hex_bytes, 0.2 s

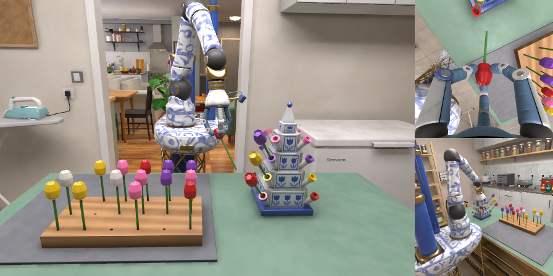R 43 242 893, 6 98 -17, -79 -6 -61, 27, tips 0 -21 146, 19 10 146, -19 11 146. Base. Camera 452, 0 28 96, 100 -1 0

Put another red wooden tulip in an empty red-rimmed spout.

86F65483F82585585DE9F800800800800800800800800800800800800
